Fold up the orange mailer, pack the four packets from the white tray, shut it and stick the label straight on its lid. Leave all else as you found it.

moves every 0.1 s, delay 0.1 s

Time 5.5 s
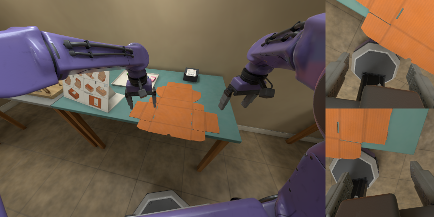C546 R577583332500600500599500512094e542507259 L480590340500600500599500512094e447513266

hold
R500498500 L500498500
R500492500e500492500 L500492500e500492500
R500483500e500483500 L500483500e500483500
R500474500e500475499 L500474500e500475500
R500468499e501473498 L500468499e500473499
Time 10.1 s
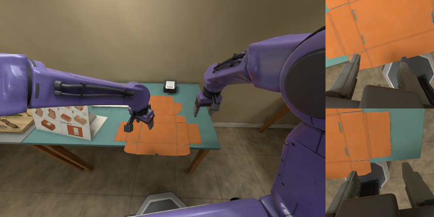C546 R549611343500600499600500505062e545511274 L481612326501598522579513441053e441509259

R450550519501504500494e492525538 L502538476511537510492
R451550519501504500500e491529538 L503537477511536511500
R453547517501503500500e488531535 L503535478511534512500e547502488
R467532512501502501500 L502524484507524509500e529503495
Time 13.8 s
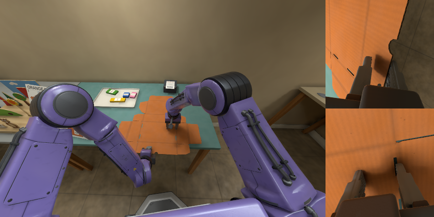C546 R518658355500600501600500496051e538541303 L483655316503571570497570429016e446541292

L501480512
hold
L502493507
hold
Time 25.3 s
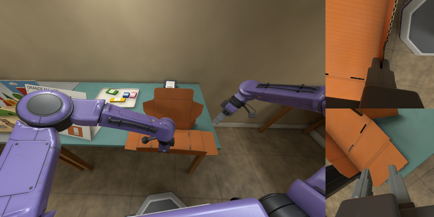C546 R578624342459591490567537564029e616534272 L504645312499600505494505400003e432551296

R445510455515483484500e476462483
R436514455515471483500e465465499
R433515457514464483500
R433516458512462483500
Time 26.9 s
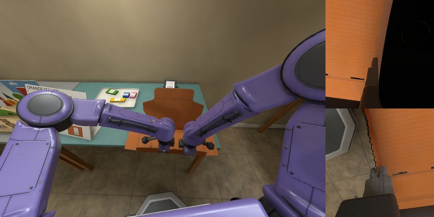C546 R533646310501600508507492599003e561515285 L504646312499600504493504400003e432551296

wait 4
R500500501
hold
hold
L500501499499500499513
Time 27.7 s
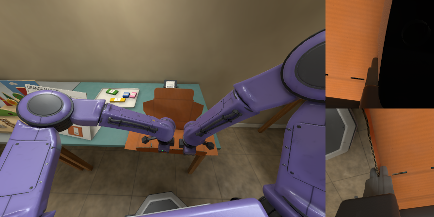C546 R533646310501600508507492599003e561515285 L504646312499600504494504400003e432551296

R500500501
hold
hold
L497489499500496499500
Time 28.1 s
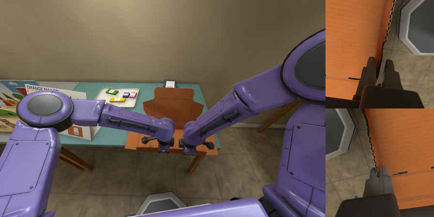C546 R533646310501600509507491599003e560515284 L504646311500600503494503400016e432551296

L492472498499488500500
L484464497498477500496e482473486
L476473495497468500500e480475485
L471488495497461500500e479480486
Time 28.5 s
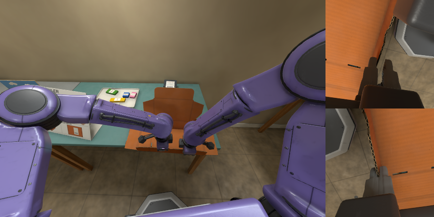C546 R533646310501600509507491599003e560515285 L499636310500600502516502401012e427544292

L469496495497458500500e482481485
L469498495497458501497e484482485
L469498494496458501500e485482484
L469497494496458502500e486483484
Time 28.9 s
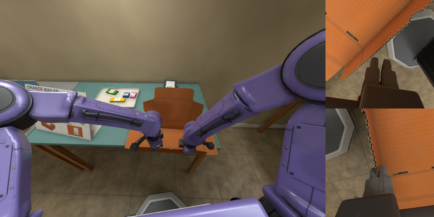C546 R533646310501600509507491599003e560515284 L489635308500600498562499422007e421537286

L469497495496458502500e487483484
L469498495497458503493e488484484
L469500495497458503500
L472512497497462503500
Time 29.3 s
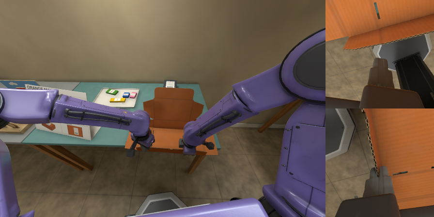C546 R533647310501600509507491599003e560515284 L478635306499600494593498463000e416532281

L478531501498469503500
L484539511498479502500e508515515
L491532524e506521518
L499516534499496500500e504521516
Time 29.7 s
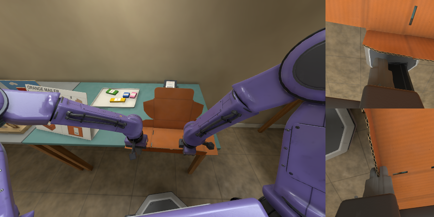C546 R533647310501600509507491599003e560515284 L471645309499600491600500492000e417535284

L509504536e510517515
Re507502503 L519499533499500500500e518515515
L528498529e524514516
L533500526499500500500e528514515
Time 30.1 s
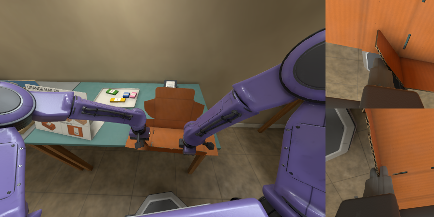C546 R533646310501600509508491599003e561515285 L476646321499599489600500493000e423540289

L534501523499500500500e529516515
L534502514499500500500e528514512
L534502499499500500500
L531503487
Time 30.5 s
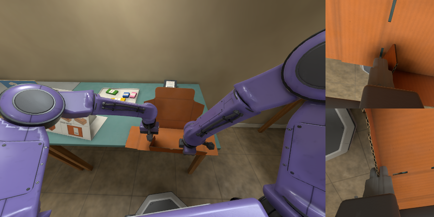C546 R533646310501600509508491599003e561515285 L488647327499599487600500493000e432545293

L524502480499500500500
L512495487
L498484501
L486471513501500499500
